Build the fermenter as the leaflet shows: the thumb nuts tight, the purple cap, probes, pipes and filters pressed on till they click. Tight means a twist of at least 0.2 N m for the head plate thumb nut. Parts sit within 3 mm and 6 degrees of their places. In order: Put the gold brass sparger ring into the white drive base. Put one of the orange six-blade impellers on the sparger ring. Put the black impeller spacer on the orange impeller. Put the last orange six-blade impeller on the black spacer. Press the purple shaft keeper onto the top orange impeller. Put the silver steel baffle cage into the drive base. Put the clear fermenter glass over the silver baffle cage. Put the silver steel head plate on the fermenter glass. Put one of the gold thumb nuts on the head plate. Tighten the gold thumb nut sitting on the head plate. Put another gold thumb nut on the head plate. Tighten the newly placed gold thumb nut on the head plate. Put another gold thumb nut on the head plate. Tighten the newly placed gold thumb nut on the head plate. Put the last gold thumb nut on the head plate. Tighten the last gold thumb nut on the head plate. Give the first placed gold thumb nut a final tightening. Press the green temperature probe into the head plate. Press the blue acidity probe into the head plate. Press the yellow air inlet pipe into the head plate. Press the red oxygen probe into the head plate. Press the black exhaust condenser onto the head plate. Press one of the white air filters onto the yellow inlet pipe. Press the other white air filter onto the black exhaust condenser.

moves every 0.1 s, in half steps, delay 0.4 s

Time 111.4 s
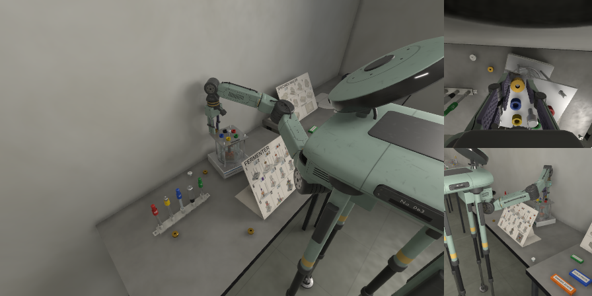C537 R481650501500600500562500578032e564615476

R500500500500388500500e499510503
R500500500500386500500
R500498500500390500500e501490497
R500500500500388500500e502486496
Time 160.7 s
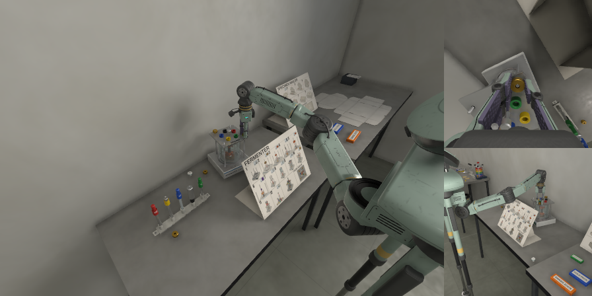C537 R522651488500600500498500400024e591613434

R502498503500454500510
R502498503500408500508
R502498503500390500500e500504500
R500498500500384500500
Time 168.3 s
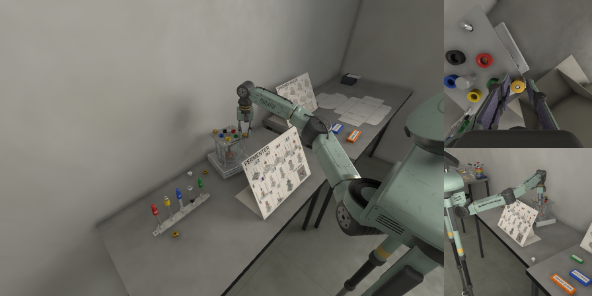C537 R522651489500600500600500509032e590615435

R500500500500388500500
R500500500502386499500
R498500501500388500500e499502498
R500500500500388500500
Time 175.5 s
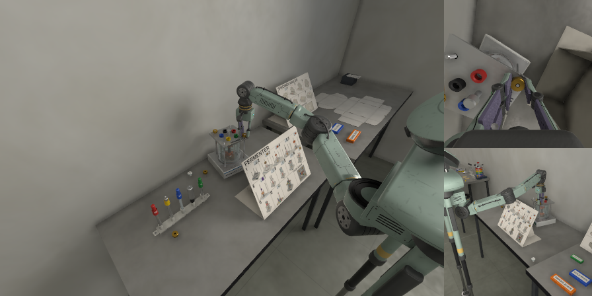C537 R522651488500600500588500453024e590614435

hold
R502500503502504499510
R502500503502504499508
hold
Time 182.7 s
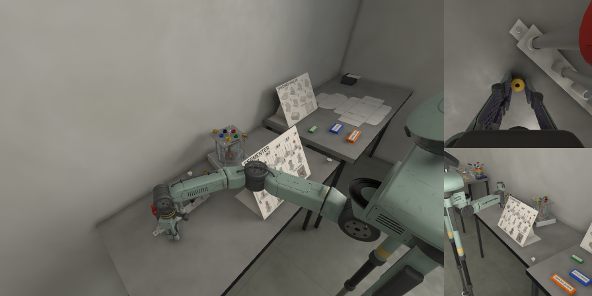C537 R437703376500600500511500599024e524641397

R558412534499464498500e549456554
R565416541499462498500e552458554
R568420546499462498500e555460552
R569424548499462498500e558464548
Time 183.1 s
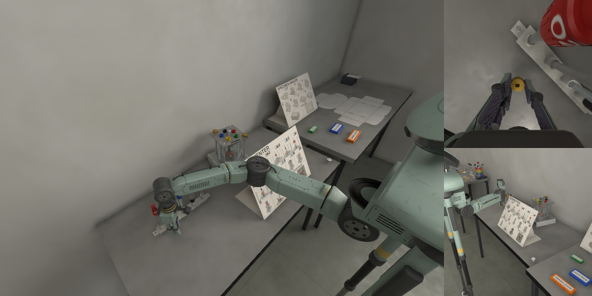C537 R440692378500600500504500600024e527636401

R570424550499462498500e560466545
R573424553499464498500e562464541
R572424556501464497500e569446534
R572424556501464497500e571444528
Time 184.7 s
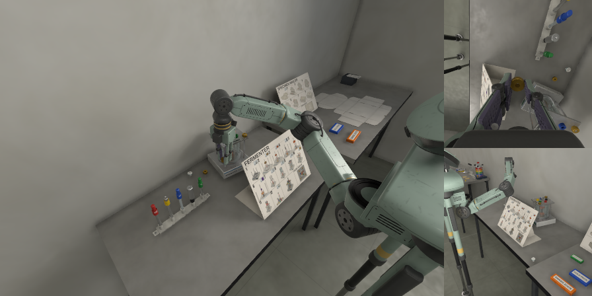C537 R494630417499600500417500556024e577604428

B507504500
B516510500
R496502501 B528518499
B538525499
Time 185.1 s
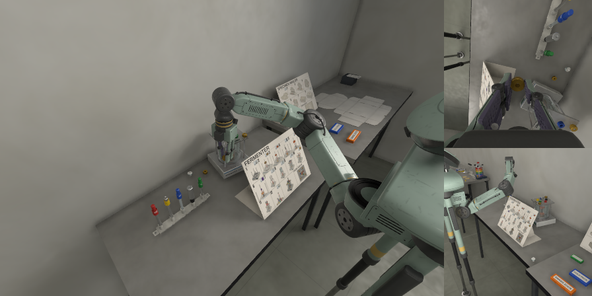C537 R495630417500600500417500556024e578603428

R496502501501500497500 B546530499
B551533499
R500500500 B554534499
B552534499
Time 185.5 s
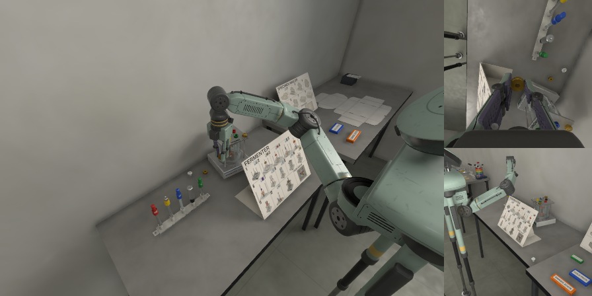C537 R488629419499600500417499556024e571603430

B549532499
B542527499
B535522499
B524516499
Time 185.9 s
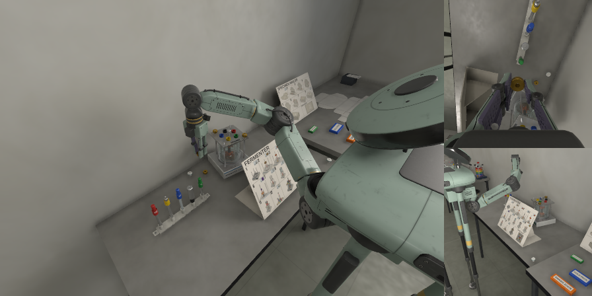C537 R464630426500600500417500556024e547603437

B512508500
hold
hold
hold
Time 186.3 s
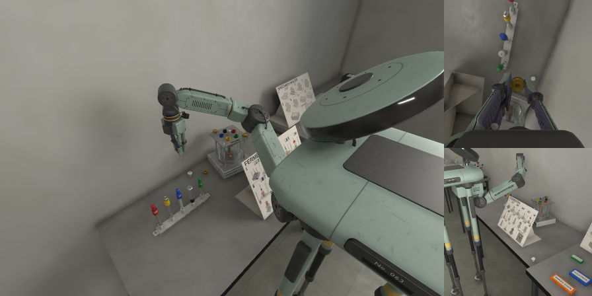C537 R443630433501600500417500556024e526603443

hold
hold
hold
R514502510500492500500
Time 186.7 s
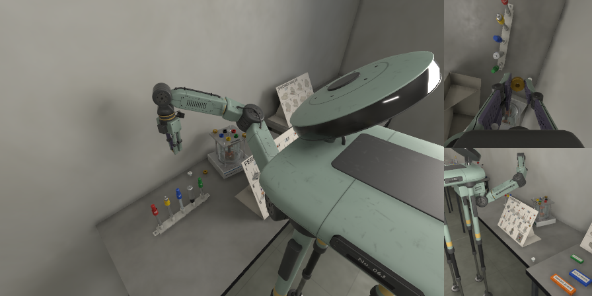C537 R440629434500600500417500556024e522603444

R530506521500482500500
R548510533500472500500
R560510540500466500500e562506514
R565510544499464498500e573496509
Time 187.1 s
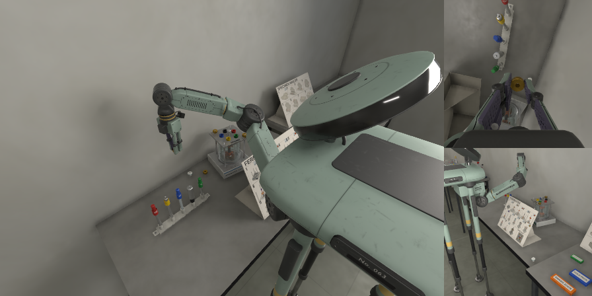C537 R440630434500600500417500556024e522603444

R566510542499462498500e569504510
R565512544500462500500e566510509
R566512545500462500500e570502501
R565510544499462498500e565502498
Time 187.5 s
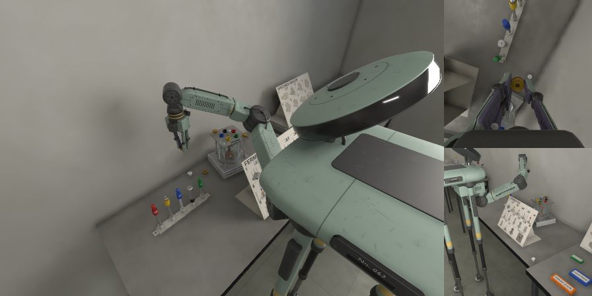C537 R449632440500600501408500540024e532606447

R565510544499462498500e562500495
R565512544500464500500e565500493
R565514544500462500500e562506493
R565516544502462499500e560502489
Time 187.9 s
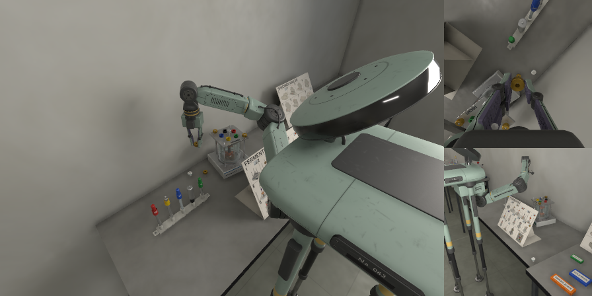C537 R463634450500600500401500512024e547607449

R563518545502462499500e556502487
R561518541500464500500e549512491
R557520539499464498500e545514492
R544518531499472498500e537498487
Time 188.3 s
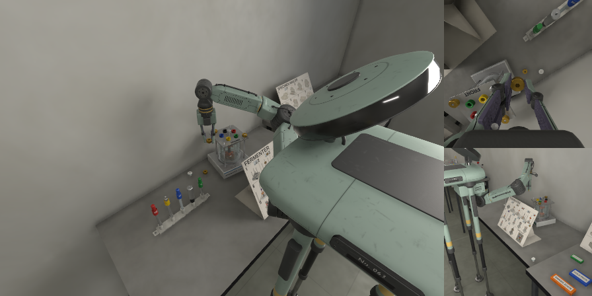C537 R477637459500600500401500484024e561608447

R530514521500480500500e527498490
R515506512502488499500e513500494
R505502504502496499500
hold
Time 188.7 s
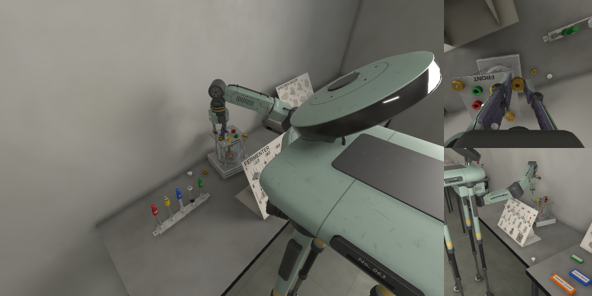C537 R490641468500600500409500458024e572610445

hold
hold
hold
hold
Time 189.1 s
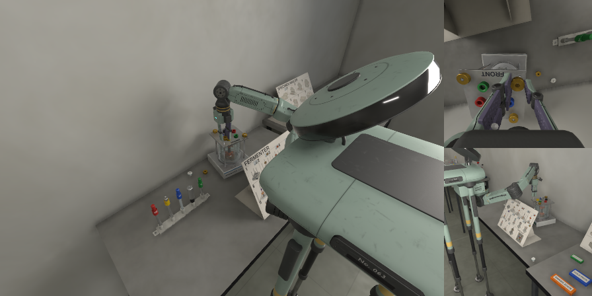C537 R495643471501600500414501449024e576609444

R502500499
hold
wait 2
R494510502
R489518502
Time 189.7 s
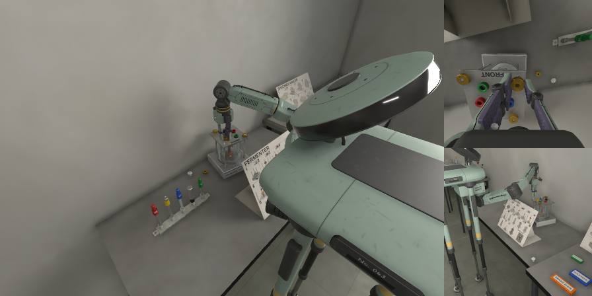C537 R495643471501600500414501450024e576609444

R492522503
R498522501
R500520500
R500520500
R500514500
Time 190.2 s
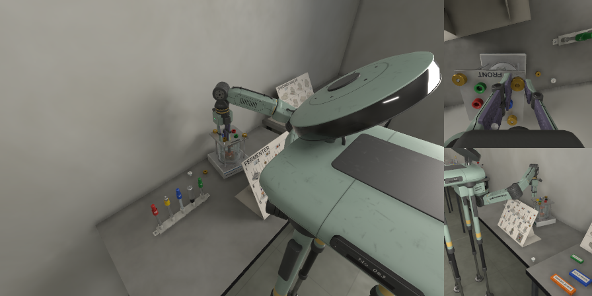C537 R493645471501600500414501449024e575610444

hold
hold
R502502499498544501500e506482491
R502502499500590500500
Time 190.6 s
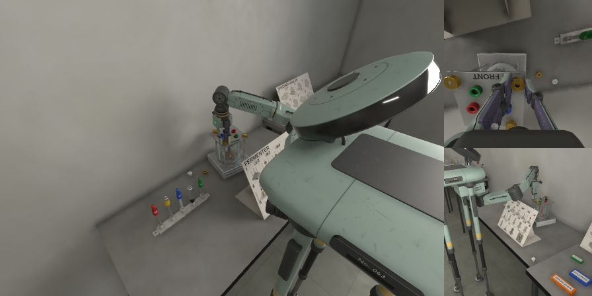C537 R493649472500600501414501450024e576613445

R502502499500608500500e506466484
R502502499500608500500
R502502499500610500500e503464483
R502502499500610500500e504486492
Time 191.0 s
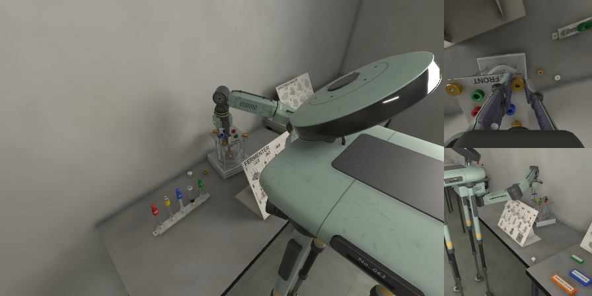C537 R493649472500600500405500469024e576612445

R501502497500610500500
R501502497500608500500e503500498
R501504497501610502500
R501504497501610502500e504508502
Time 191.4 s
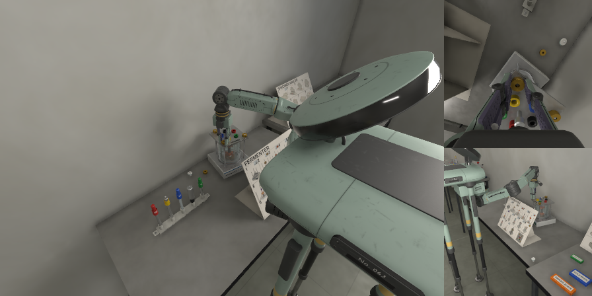C537 R493649472500600500412500547024e577605442

R501502497500610500500
R501502497500612500500e503498498
R501502497500612500500e503502501
R501502497500610500500
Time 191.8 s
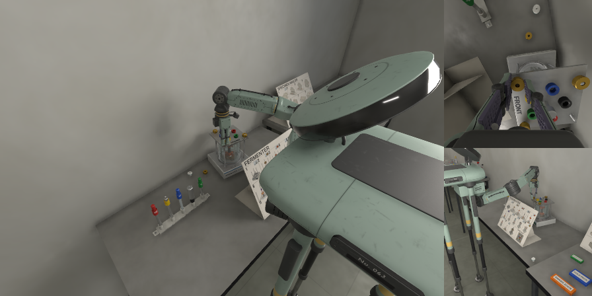C537 R493649472500600501471500596024e577603441

R499502498501610502500e501506502
R499502498501608502500
R499502498500610500500e501510504
R499504498500610500500
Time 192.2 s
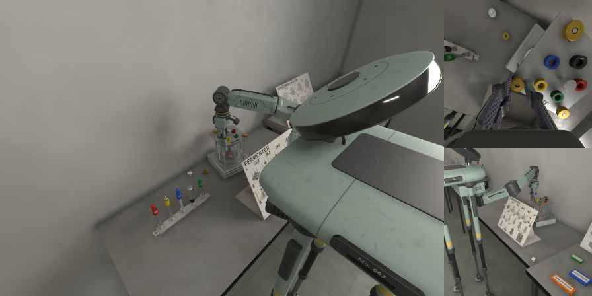C537 R493650472501600500550499586024e577604441

R499504498500606500500e501504502
R499504498501610502500
R499504498501608502500e501506502
R499504498500608500500
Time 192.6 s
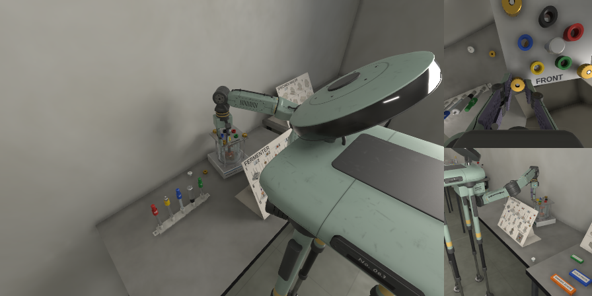C537 R494650472501600500597499524024e577604441

R500504500498608501500e501504502
R500504500501608502500e503502501
R500504500501608502500
R500504500501592502510
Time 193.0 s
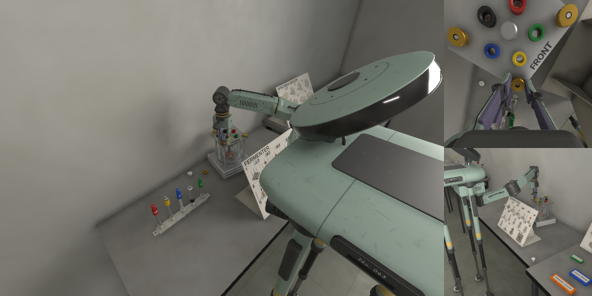C537 R493650471501600501584500446024e577604441

R500504500500518500508
R500502500500436500500e501518509
R498498501500396500500
R500498500500386500500
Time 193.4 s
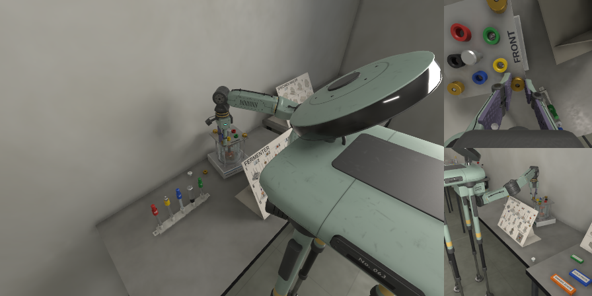C537 R493650471500600500522500402024e577603441

R500500500500388500500e498536516
R500502500500388500500
R500500500500388500500e496528512
R500500500500386500500e498502501
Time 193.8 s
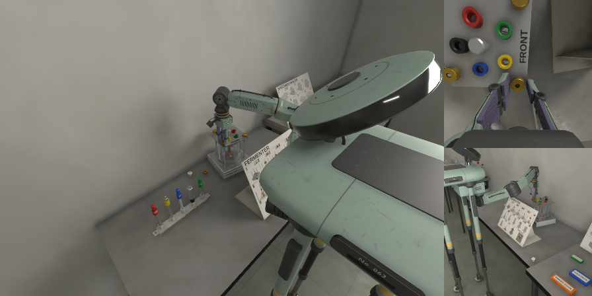C537 R493650471500600500561500421032e577606442

R500500500500386500500e497496499
R500500500502386499500e499496498
R500500500500390500500e500498500
R500500500499388498500e498508504
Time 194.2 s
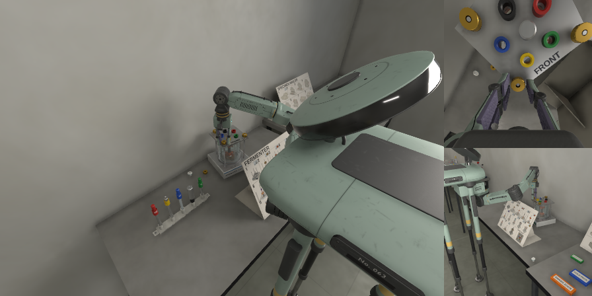C537 R493650471500600500600500491032e576613445

R500500500500388500500e500500500
R500502500500388500500e500500500
R502500499500390500500e499494498
R500500500500386500500e497496499
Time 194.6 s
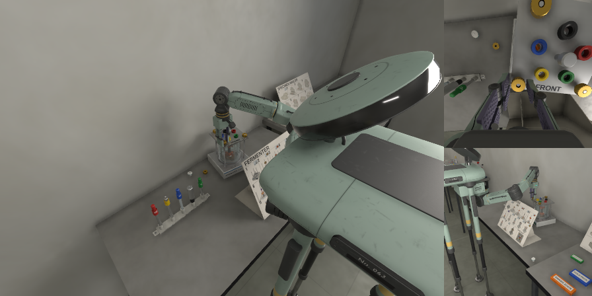C537 R493650471500600500574500568032e577612445

R500500500500388500500e498510504
R500500500500386500500e500500500
R500500500500390500500e500500500
R500500500500388500500e502498499
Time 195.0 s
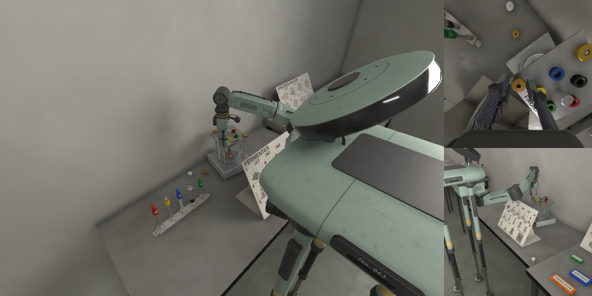C537 R493650471500600500500500600032e576613445

R500500500500388500500e500498500
R501500502500388500500e500500500
R500500500500388500500e501494497
R500500500500388500500e498504501
